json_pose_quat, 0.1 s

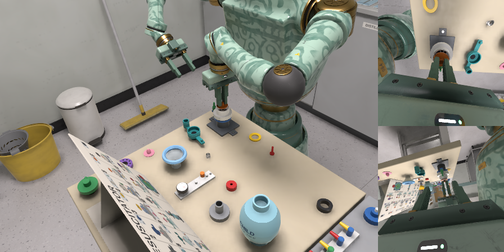R 334 -153 145, 0 84 -54, -100 0 1, 54. L 331 45 107, 0 0 -100, 99 -16 0, 11. Base. Camera 881 707 712, -41 -66 -63, -80 59 -10
{"right": {"position": [0.334, -0.153, 0.145], "rotation": [0.339, -0.618, 0.622, 0.341], "gripper": 0.054}, "left": {"position": [0.331, 0.045, 0.107], "rotation": [0.002, -0.763, -0.647, 0.002], "gripper": 0.011}, "base": [0.000, 0.000, 0.000]}

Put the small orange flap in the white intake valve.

{"right": {"position": [0.334, -0.154, 0.145]}, "left": {"position": [0.331, 0.045, 0.102], "rotation": [-0.001, -0.763, -0.647, 0.004], "gripper": 0.009}}
